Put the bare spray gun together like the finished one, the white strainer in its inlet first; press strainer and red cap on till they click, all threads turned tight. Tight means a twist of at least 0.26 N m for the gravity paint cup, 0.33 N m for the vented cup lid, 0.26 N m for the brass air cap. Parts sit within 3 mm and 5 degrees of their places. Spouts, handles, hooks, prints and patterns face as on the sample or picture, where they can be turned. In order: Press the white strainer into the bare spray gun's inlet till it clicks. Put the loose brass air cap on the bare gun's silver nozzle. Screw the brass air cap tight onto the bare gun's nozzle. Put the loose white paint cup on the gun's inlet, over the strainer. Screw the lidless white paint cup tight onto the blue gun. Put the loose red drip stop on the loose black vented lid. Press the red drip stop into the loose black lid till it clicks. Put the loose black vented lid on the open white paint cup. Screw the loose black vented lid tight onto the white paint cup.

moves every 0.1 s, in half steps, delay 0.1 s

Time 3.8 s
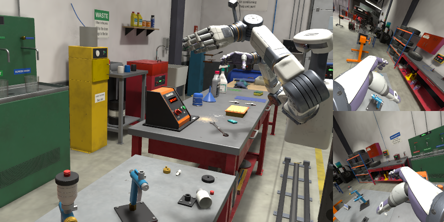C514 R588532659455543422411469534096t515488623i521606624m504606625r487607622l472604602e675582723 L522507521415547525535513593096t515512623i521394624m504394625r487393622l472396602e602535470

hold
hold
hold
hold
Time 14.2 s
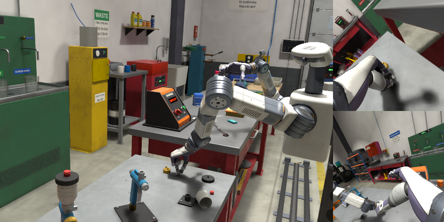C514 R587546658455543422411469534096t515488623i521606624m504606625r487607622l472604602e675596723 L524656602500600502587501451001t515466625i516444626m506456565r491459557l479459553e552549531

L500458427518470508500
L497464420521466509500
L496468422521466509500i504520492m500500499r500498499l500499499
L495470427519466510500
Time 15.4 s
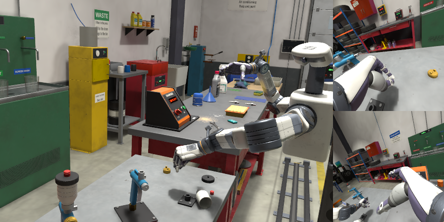C514 R588546658455543422411469534096t515488623i521606624m504606625r487607622l472604602e675596723 L519634561466589531593527525002t515467625i516445626m506455563r490457556l478458551e583578474

L488474442518466514500
L487474443517466515500
L485474446517468515500
L485474446517466515500
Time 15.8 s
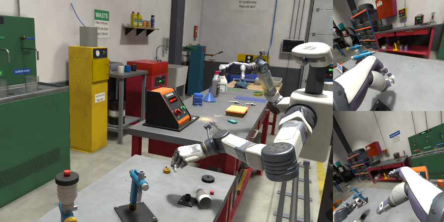C514 R588546658455543422411469534096t515488623i521606624m504606625r487607622l472604602e675596723 L516629549450581532581531549002t515467625i516445626m506455563r490457556l478458551e594592469

L486474447518466514500
L484474448519468516500
L482472449517468517500e515526501
L481472450517466517500e503516503
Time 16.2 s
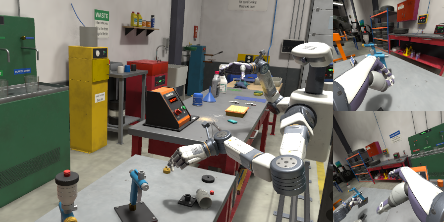C514 R588546658455543422411469534096t515488623i521606624m504606625r487607622l472604602e675596723 L512623538435570529564530571002t515467625i516445626m506455563r490457556l478458551e600600469

L479472450517466517500e500516504
L479474450517468517500e500514504
L479472450517468517500
L477472451519468516500
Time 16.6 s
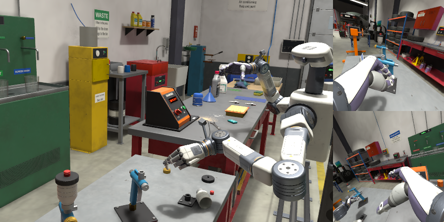C514 R588546658455543422411469534096t515488623i521606624m504606625r487607622l472604602e675596723 L508617529423560521545527585002t515467625i516445626m506455563r490457556l478458551e600603470

L474470454519468516500
L472472455519468516500e476500511
L471470453518468519500e479508512
L469470452518470519500e481536524
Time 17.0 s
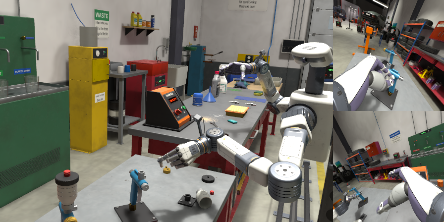C514 R588546658455543422411469534096t515488623i521606624m504606625r487607622l472604602e675596723 L502611518413549510522519596002t515467625i516445626m506455563r490457556l478458551e597604472

L467470453520470518500e480560538
L463472454520470518500t503480493e476568548
L459478456520470518500e471558552
L456490457518472519500e468554557
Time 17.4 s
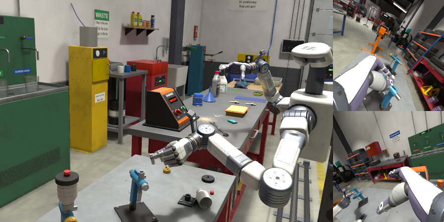C514 R588546658455543422411469534096t515488623i521606624m504606625r487607622l472604602e675596723 L494603507407535495496504600002t515467625i516445626m506455563r490457556l478458551e591617481

L461504466517476517500e474556559
L475522480514480514500e484560560
L489526494507488508500e496546545
L497520499503494503500
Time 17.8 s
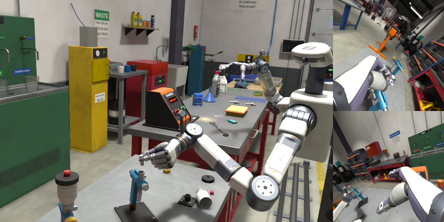C514 R588546658455543422411469534096t515488623i521606624m504606625r487607622l472604602e675596723 L487604501405527484481493598002t515467625i516445626m506455563r490457556l478458551e588626490

L499510498501498502500
L502504499
hold
hold
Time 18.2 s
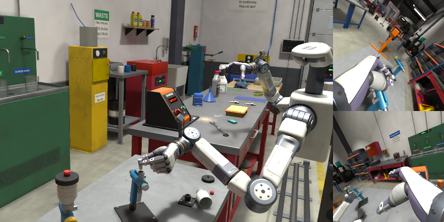C514 R588546658455543422411469534096t515488623i521606624m504606625r487607622l472604602e675596723 L487607500405526482479491597002t515467625i516445626m506455563r490457556l478458551e588629493

L500500500
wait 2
L504504499503500501500e507510506
L509508496506500504500e511522513
L508512499e513526517
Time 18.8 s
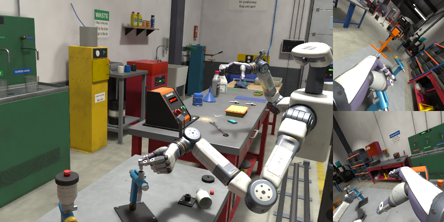C514 R588546658455543422411469534096t515488623i521606624m504606625r487607622l472604602e675596723 L488608500405525482479489597002t515467625i516445626m506455563r490457556l478458551e589631494

L504514500e509522518
L500512500
L500514500
hold
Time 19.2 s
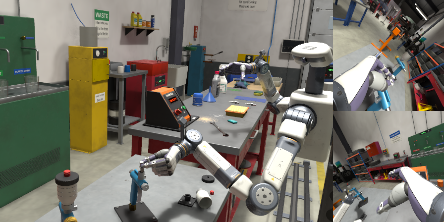C514 R588546658455543422411469534096t515488623i521606624m504606625r487607622l472604602e675596723 L488609500405524482479488597002t516467625i516445626m506455563r490457556l478458551e591634496

hold
hold
L498498501
L498488501
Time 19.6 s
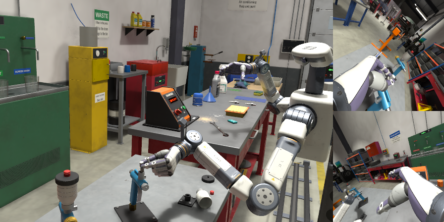C514 R588546658455543422411469534096t515488623i521606624m504606625r487607622l472604602e675596723 L488609500405524482479488597002t517467625i516445626m506455563r490457556l478458551e591634497

L498486501
hold
hold
hold
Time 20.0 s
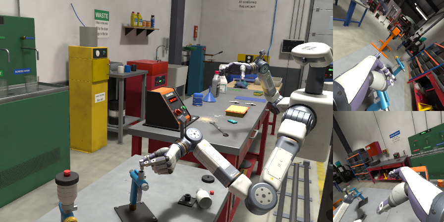C514 R588546658455543422411469534096t515488623i521606624m504606625r487607622l472604602e675596723 L488607500405525482479488597002t516467625i516445626m506455563r490457556l478458551e590634497

hold
L496502500
L494506500501498497500
L496510500
L498514501499500498500
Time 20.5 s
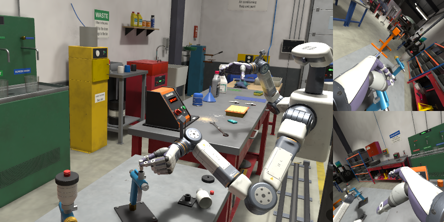C514 R588546658455543422411469534096t515488623i521606624m504606625r487607622l472604602e675596723 L488608500405525482478488597002t516467625i516445626m506455563r490457556l478458551e589634497

L500514500
L500514500
L500510500
hold
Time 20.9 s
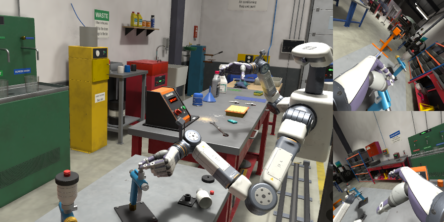C514 R588546658455543422411469534096t515488623i521606624m504606625r487607622l472604602e675596723 L487610500405526482478489597002t515466625i516445626m506455563r490457556l478458551e590634497

hold
hold
L498510501t504471487i505529486m500500501r500500501l500501501
L498518501t506462480i508538478e507502497
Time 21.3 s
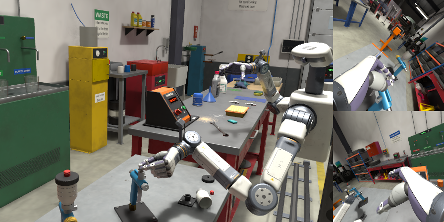C514 R588546658455543422411469534096t515488623i521606624m504606625r487607622l472604602e675596723 L487611500405526482478489597002t515466625i516445626m506455563r490457556l478458551e591635498

L501524502t506461480i508538477e509502496
L498526501i508539476m500500499r500500499l501500500
L496528500t506463480
L493534498
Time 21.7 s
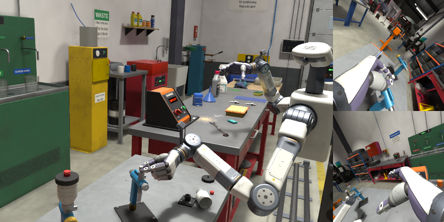C514 R588546658455543422411469534096t515488623i521606624m504606625r487607622l472604602e675596723 L488613500405525482479489597000t515465624i516445626m506455563r490457557l478459552e592635497

L493538498
L493542498
L493542498
hold
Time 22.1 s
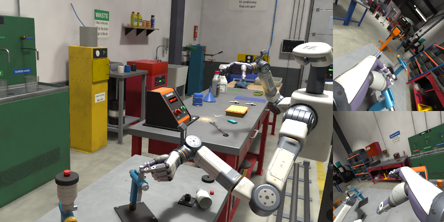C514 R589546658455543422412469534096t515488623i521606624m504606625r487607622l472604602e675596723 L488614500404522482479489597000t517466624i517445626m506455563r490457556l478459551e593636497

hold
L491530499
L491518499
L493508498
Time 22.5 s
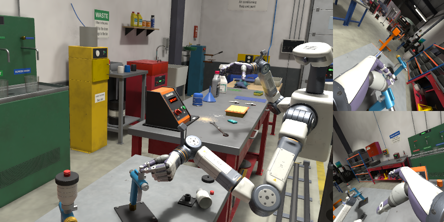C514 R589546658455543422411469534096t515488623i521606624m504606625r487607622l472604602e675596723 L488614500404523482479489597000t517466624i517445626m506455563r490457556l478459551e593636497

L493502498e492492497
L493498498
L493496498
hold
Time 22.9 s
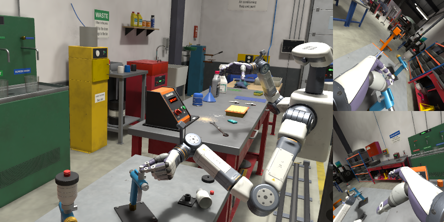C514 R588546658455543422411469534096t515488623i521606624m504606625r487607622l472604602e675596723 L488613500405526482478489597000t514465624i516445626m506455563r490457556l478459551e591635497

hold
hold
L495496498
L495494498
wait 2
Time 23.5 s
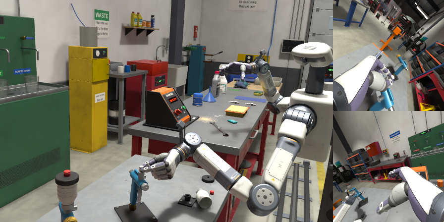C514 R588546658455543422411469534096t515488623i521606624m504606625r487607622l472604602e675596723 L488613500405526482478489597000t514465624i516445626m506455563r490457556l478459551e591635497

L496500500t506471487i506531484
L496506500t502490497i502511496
Lt500501500i500499500
Lt499503500i499497500
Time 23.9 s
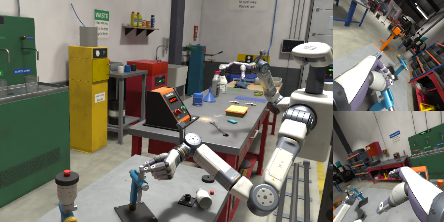C514 R588546658455543422411469534096t515488623i521606624m504606625r487607622l472604602e675596723 L488613500405525482478489597002t514467624i516444626m506455563r490457556l478459551e592635497

Lt499504500i499495500
L495498498t500511500i498487499m500501505r500500503l500501502
L497478499t501510500i499486498m500501504r500501504l500502505
L500454500t501503500i499490498m500501508r500502507l500501504e481484495
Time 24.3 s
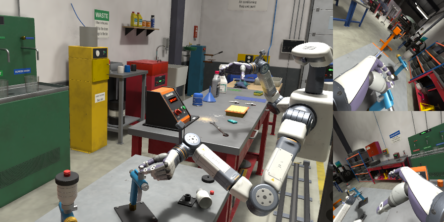C514 R588546658455543422411469534096t515488623i521606624m504606625r487607622l472604602e675596723 L487612500405526482478489597017t514476624i515433625m506456566r490458558l478460553e591635497

L500442500t501498500i500499500r500501504e476478494
L500444500m500500503r499499503l500500502e474478495
L500466500i500503501m500500502r500500502
Lm500500502r500500502
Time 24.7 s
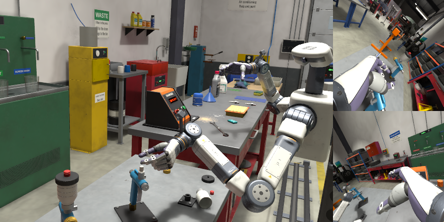C514 R588546658455543422411469534096t515488623i521606624m504606625r487607622l472604602e675596723 L487602500405526482478489597016t515474624i515431625m506457571r490458563l478460556e587631497

Ll501500502
Li500501500m500500502r500501502
L500500500
Lt500501500i500499500m500499502
Lt500509502i500489502m499499512
Lt500522502i503477502m498485535
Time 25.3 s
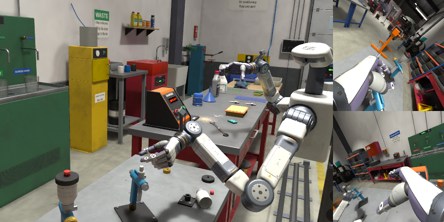C514 R588546658455543422411469534096t515488623i521606624m504606625r487607622l472604602e674596723 L487602500405526482478489597015t515474624i515432626m507457574r490460566l479460559e586631497

Lt500532499i506469499m497457547l500500501
Lt500529497i507475497m499443538
Li506485497m502457518l500501501
Lm503475502
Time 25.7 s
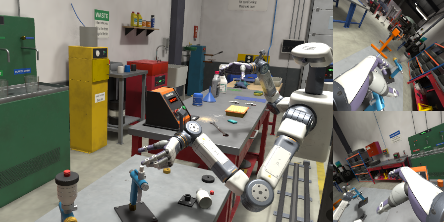C514 R588546658455543422411469534096t515488623i521606624m504606625r487607622l472604602e674596723 L487602500405526482478489597079t515504625i520400626m504420623r490460566l479460559e586631497

Li502498499m502489499
hold
L498492507499504496500t500489502i500512501m500511500
L496480519495508491500t500489501m500511500
